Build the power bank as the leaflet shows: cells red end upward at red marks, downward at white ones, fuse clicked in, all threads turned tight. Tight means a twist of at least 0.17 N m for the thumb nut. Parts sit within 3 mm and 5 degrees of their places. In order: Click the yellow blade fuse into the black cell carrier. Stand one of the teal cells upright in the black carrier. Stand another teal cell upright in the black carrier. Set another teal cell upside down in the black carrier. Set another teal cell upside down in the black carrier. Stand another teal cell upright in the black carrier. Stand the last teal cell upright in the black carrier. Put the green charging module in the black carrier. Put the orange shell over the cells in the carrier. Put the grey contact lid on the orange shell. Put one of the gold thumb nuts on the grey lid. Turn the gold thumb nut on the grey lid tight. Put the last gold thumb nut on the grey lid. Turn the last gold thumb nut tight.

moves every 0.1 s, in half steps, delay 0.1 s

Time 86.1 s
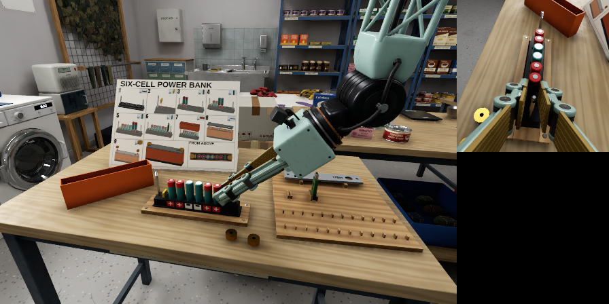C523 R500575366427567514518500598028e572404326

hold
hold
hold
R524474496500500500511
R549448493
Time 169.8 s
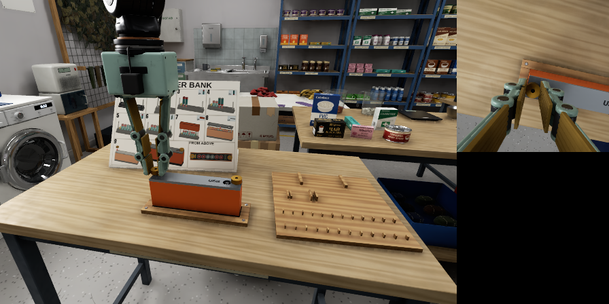C523 R458561374500600500598500482022e525411301

R500504500500578500500
R500504500500578500500
R500504500500580500500
R500504500500580500500
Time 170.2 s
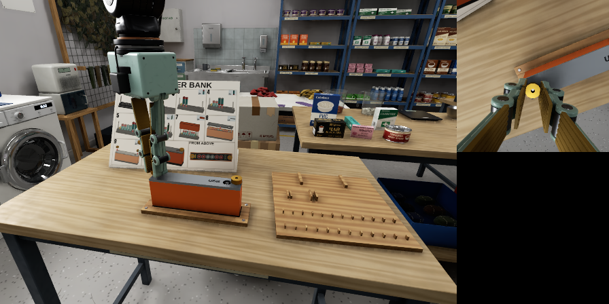C523 R458561374500600500571500429022e525411301

R500504500500578500500
R500504500500578500500
R500504500500580500500
R500504500500580500500
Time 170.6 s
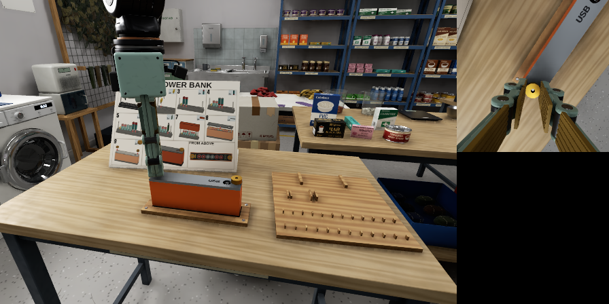C523 R458561374500600500518500402022e525411301

R500504500500578500500
R500504500500580500500
R500504500500574500500
R500504500500546500500
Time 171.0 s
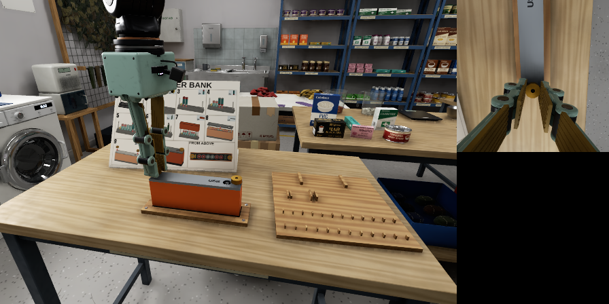C523 R458561374500600500452500412022e525411301

hold
hold
hold
R500504500500500500510
R500504500500500500509
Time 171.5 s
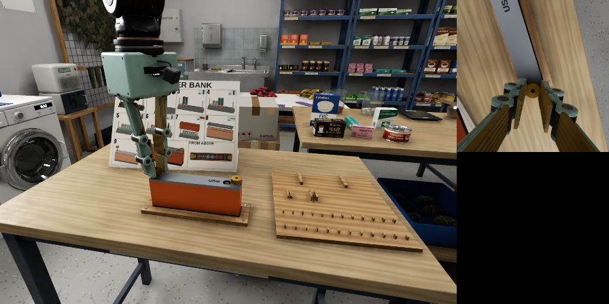C523 R458561374500600500441500419022e525411301

hold
hold
hold
hold
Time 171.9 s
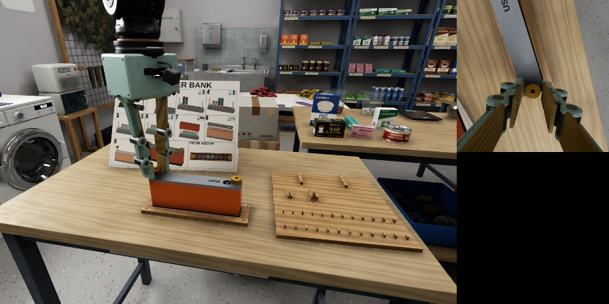C523 R458561374500600500441500419031e525412302

R500500500500482500500
R500500500500450500500
R500500500500428500500
R500500500500422500500
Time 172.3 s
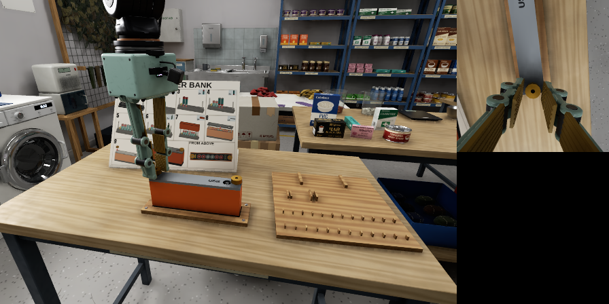C523 R458561374500600500463500407031e525412302

R500500500500422500500
R500500500500422500500
R500500500500422500500
R500500500500422500500
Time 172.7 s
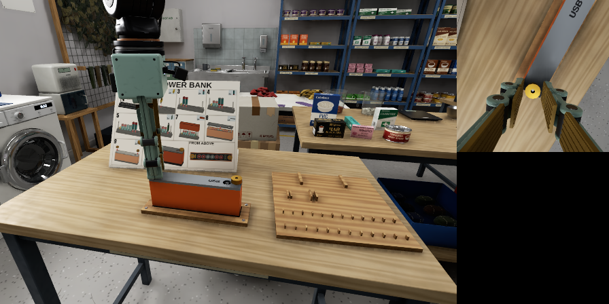C523 R458561374500600500530500405031e525412301

R500500500500422500500
R500500500500424500500
R500500500500422500500
R500500500500422500500
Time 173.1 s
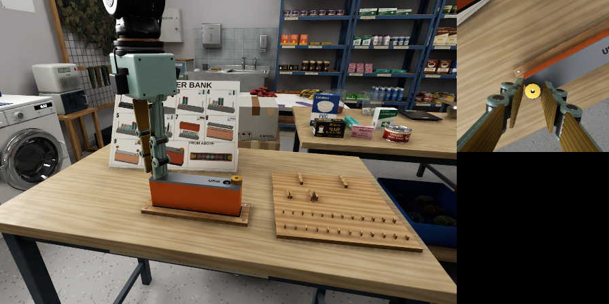C523 R458561374500600500579500439031e525411301

R500500500500422500500
R500500500500422500500
R500500500500422500500
R500500500500424500500
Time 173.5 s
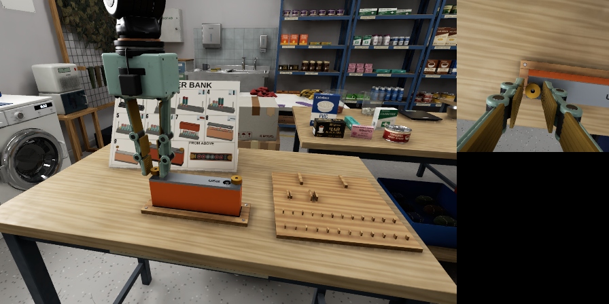C523 R458561374500600500600500495031e525411301

R500500500500424500500
R500500500500422500500
R500500500499422498500
R500500500500424500500
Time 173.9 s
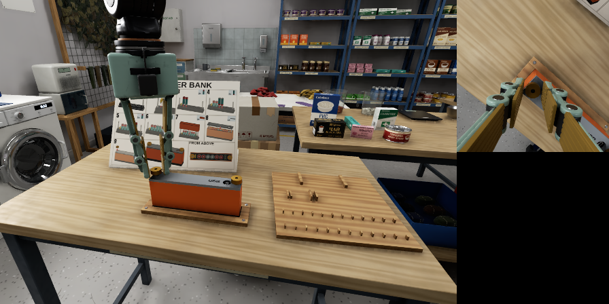C523 R459561374500600500585500553031e525412302

R500500500500422500500
R502500499500422500500
R500500500500422500500
R500500500500422500500
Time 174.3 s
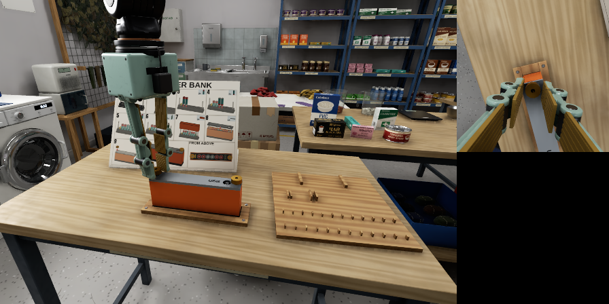C523 R459561374500600500547500588031e525412302

R500500500500422500500
R500500500500424500500
R500500500500424500500
R500500500500422500500
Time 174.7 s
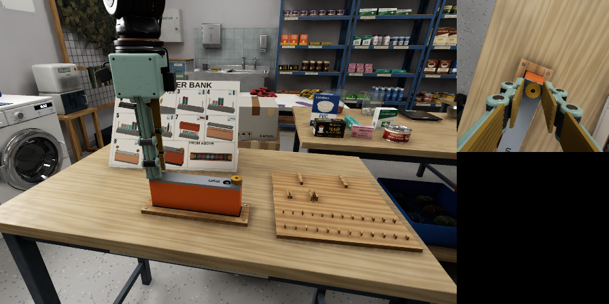C523 R459561374500600500488500599031e525412302

R500500500500422500500
R500500500500422500500
R500500500500422500500
R500500500500422500500
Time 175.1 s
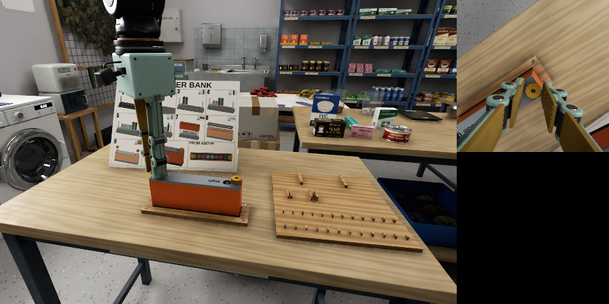C523 R459561374500600500433500575031e525412302

R500500500500424500500
R500500500501424502500
R500500500500422500500
R500500500500422500500
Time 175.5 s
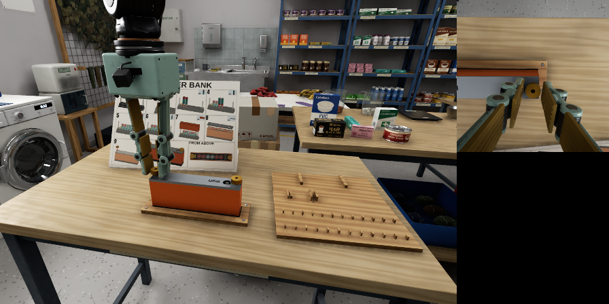C523 R459561374500600500403500524031e525411302

R498500501500430500500
R500500500500460500500
R500500500500488500500
hold
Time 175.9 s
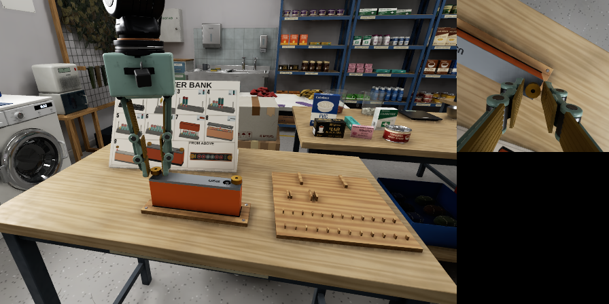C523 R458561374500600500401500483031e525412302

hold
R500500500500500500484
hold
hold
hold
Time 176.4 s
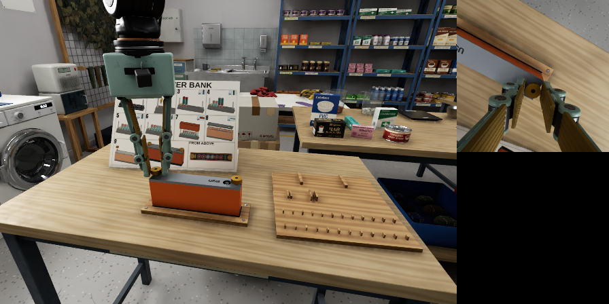C523 R458561374500600500402500483023e525412301

hold
hold
R500500500500508500500
R500500500500538500504
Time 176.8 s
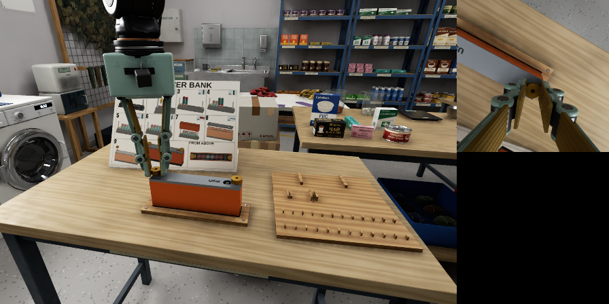C523 R458561374500600500401500485022e525412301

R500500500500566500500
R500500500500576500500
R500500500500578500500
R500500500500578500500
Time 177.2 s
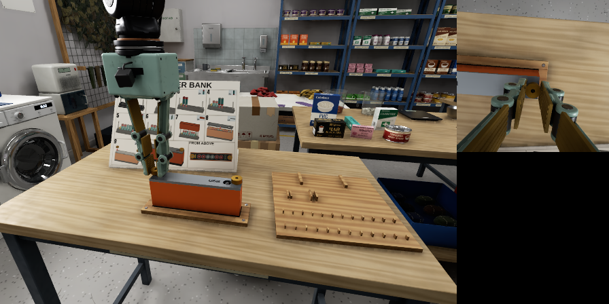C523 R459561374500600500408500539022e525412302

R500500500500578500500
R500500500500578500500
R500500500500578500500
R500500500500578500500
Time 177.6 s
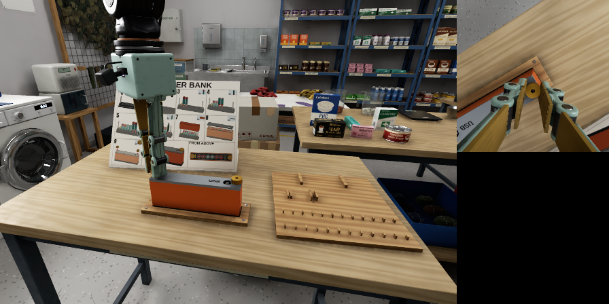C523 R459561374500600500441500581022e525412302

R500500500500578500500
R500500500500578500500
R500500500500578500500
R500500500500578500500
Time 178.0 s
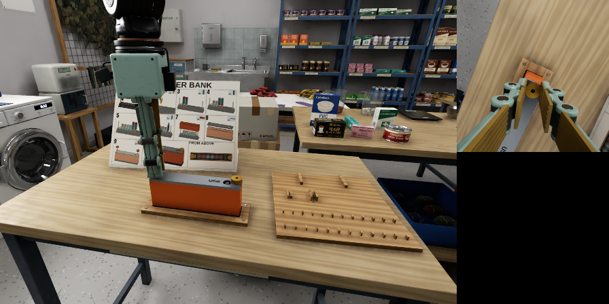C523 R459561374500600500505500600022e525412302

R500500500500576500500
R500500500500578500500
R500500500500578500500
R500500500500578500500
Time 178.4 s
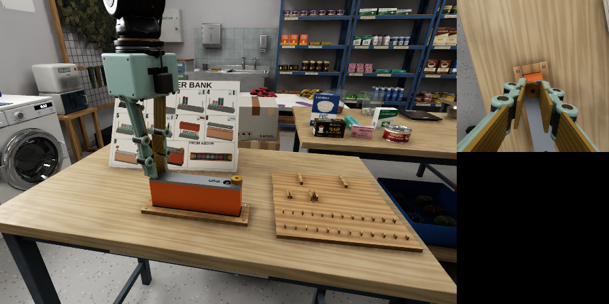C523 R459561374500600500555500584022e525412302

R500500500500578500500
R500500500500578500500
R500500500500578500500
R500500500500578500500
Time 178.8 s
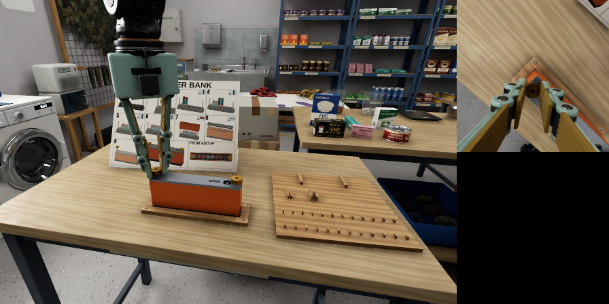C523 R459561374500600500593500537022e525412302

R500500500500578500500
R500500500500578500500
R500500500500576500500
R500500500500576500500
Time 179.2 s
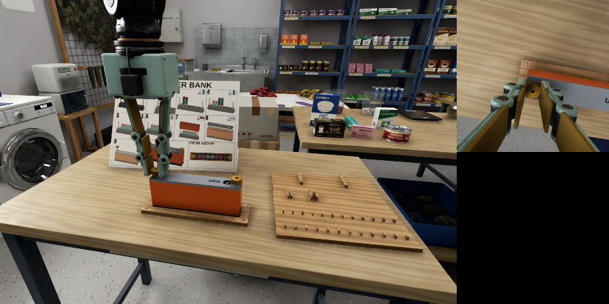C523 R459561374500600500597500478022e525412302

R500500500500578500500
R500500500500578500500
R500500500500578500500
R500500500500578500500
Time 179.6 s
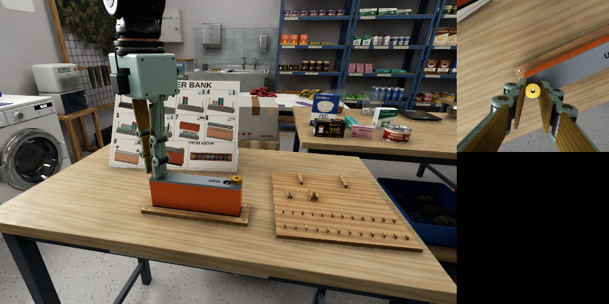C523 R458561374500600500568500426022e525412302

R500500500500578500500
R500500500500578500500
R500500500500578500500
R500500500500578500500
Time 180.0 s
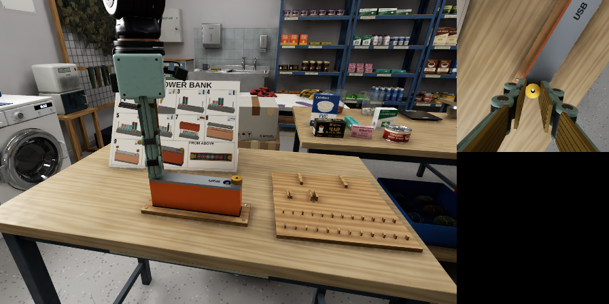C523 R458561374500600500513500401022e525412301

R500500500500576500500
R500500500500578500500
R500500500500578500500
R500500500500554500500
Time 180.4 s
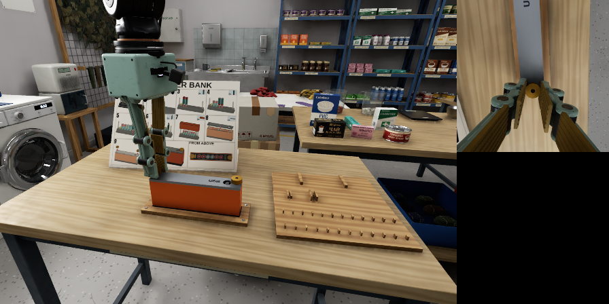C523 R458561374500600500448500415022e525412301

R500500500500520500500
hold
hold
R500500500500500500510
R500500500500500500509
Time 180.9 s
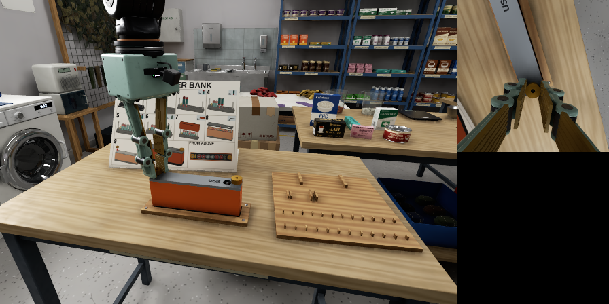C523 R458561374500600500441500420022e525412301

hold
hold
R500500500500490500500
R500500500500460500500
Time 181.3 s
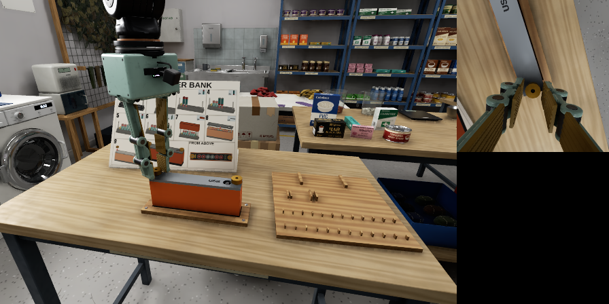C523 R458561374500600500441500420031e525412301

R500500500500432500500
R500500500500422500500
R500500500500422500500
R500500500500422500500
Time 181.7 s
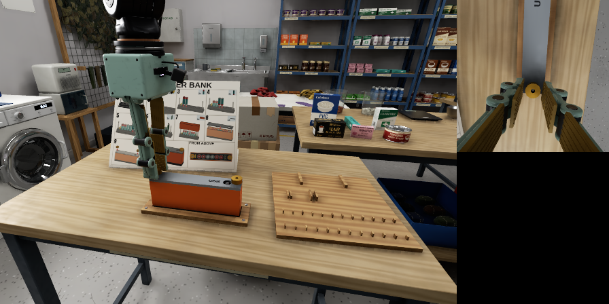C523 R458561374500600500481500402031e525412301

R500500500500422500500
R500500500500424500500
R500500500500422500500
R500500500500422500500
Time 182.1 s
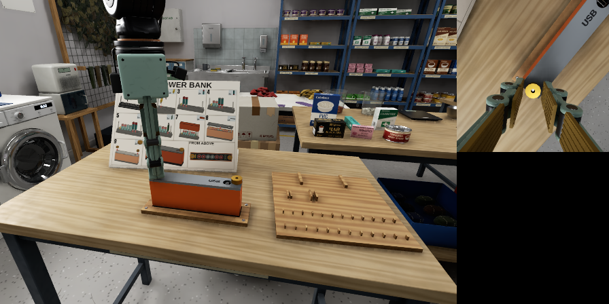C523 R458561374500600500539500408031e525412301

R500500500500422500500
R500500500500422500500
R500500500500422500500
R500500500500422500500
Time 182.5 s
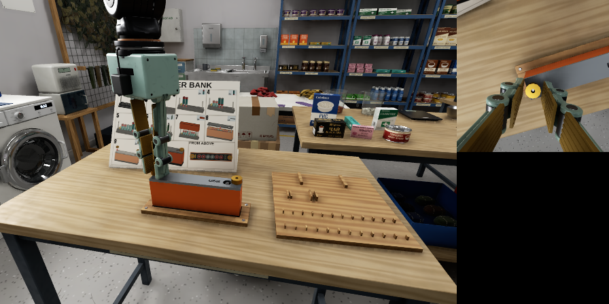C523 R458561374500600500589500454031e525411302

R500500500500424500500
R500500500500424500500
R500500500500422500500
R500500500500422500500
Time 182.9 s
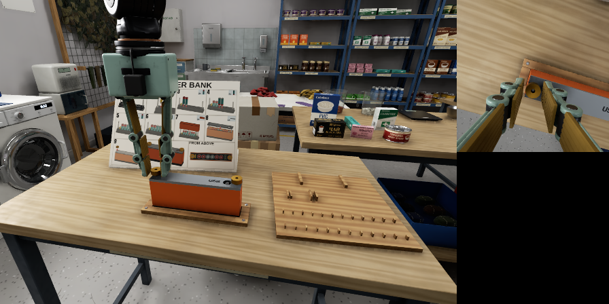C523 R458561374500600500600500505031e525412302

R500500500500422500500
R500500500502422499500
R500502500502422499500
R500500500500424500500
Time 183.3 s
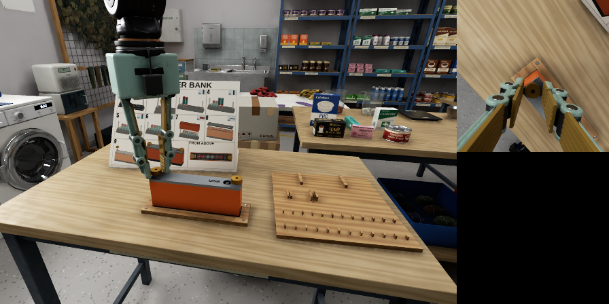C523 R458561374500600500574500567031e525411301

R500500500499424498500
R500500500500422500500
R500500500500422500500
R503500501500422500500
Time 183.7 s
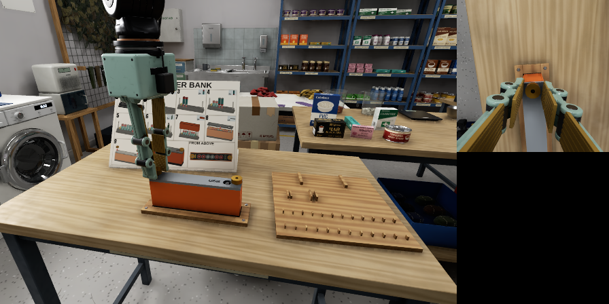C523 R458562374500600500531500595031e525412302

R500500500500422500500
R500500500500422500500
R500500500500422500500
R500500500500424500500
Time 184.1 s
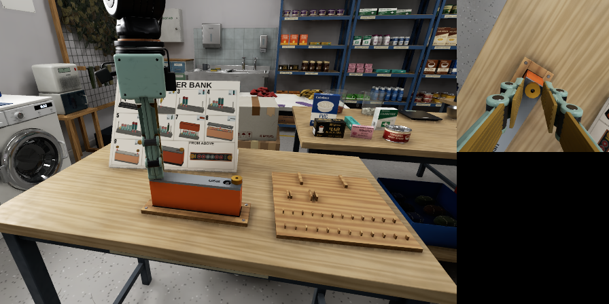C523 R459561374500600500470500596031e525412302

R500500500500422500500
R499500498500422500500
R500500500500422500500
R500500500500422500500
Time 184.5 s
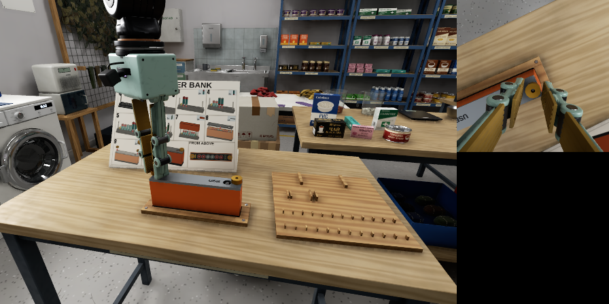C523 R459561374500600500421500562031e525412302

R500500500500424500500
R500500500500424500500
R500500500500424500500
R500500500500448500500
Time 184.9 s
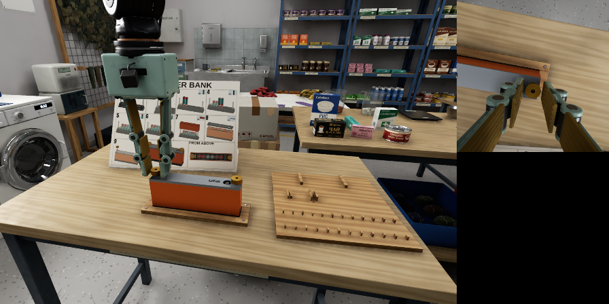C523 R459561374500600500400500499031e525412302

hold
hold
R500500500500500500484
hold
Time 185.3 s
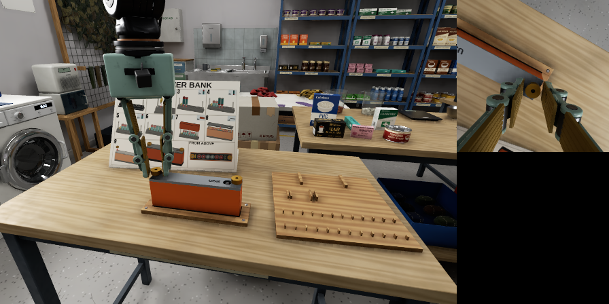C523 R459561374500600500401500483031e525412302

hold
hold
R500500500500504500500
R500500500500528500500
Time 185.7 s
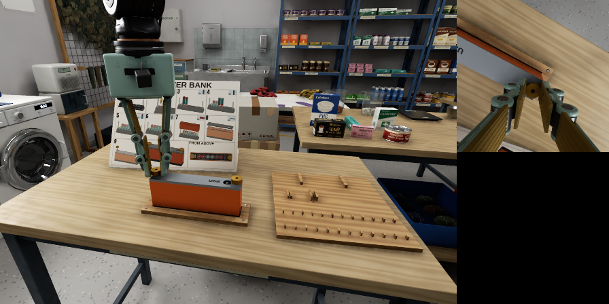C523 R459561374500600500401500483022e525412302

R500500500500560500504
R500500500500574500500
R500500500500576500500
R500500500500578500500
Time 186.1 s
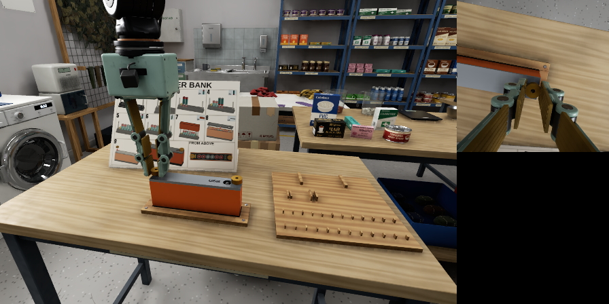C523 R459561374500600500404500528022e525412302

R500500500500578500500
R500500500500578500500
R500500500500578500500
R500500500500578500500
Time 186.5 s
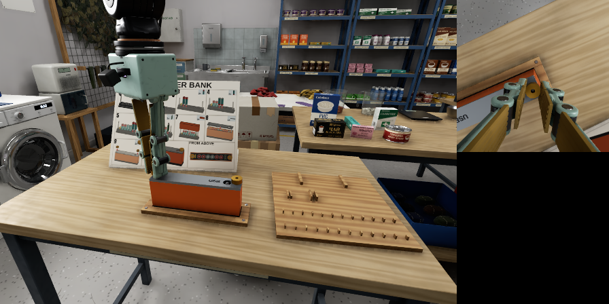C523 R459561374500600500432500573022e525412302

R500500500500578500500
R500500500500578500500
R500500500500578500500
R500500500500578500500
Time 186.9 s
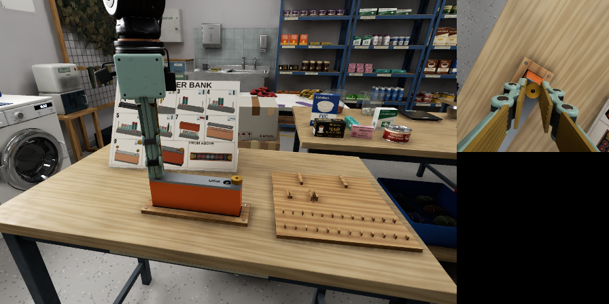C523 R459561374500600500485500599022e525412302

R500500500500578500500
R500500500500576500500
R500500500500578500500
R500500500500578500500
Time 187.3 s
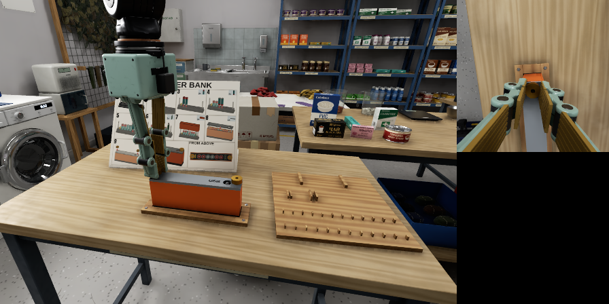C523 R459562374500600500544500590022e525412302

R500500500500578500500
R500500500500578500500
R500500500500578500500
R500500500500578500500
